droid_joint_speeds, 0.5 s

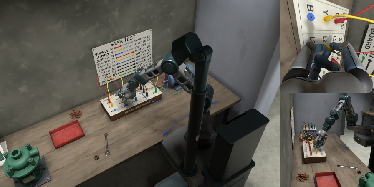R joints 41 -82 36 100 13 15 74, 633 183 862, 49 15 -86, 69 -66 29, 0, tips 0 -16 157, 24 0 161, 0 -24 98, 2 0 145. Torso joints 564. Base. Camera -532 624 2006, 67 -32 -67, -49 -87 -7

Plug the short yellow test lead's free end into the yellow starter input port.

[0.00, 0.01, 0.04, 0.00, -0.01, -0.04, 0.00, 1.00, 0.000, 0.000, 0.000, 0.000, 0.000, 0.000, 0.000, 0.000, 0.000, 0.000, 0.000, 0.000, 0.000, 0.000, 0.000, 0.000]
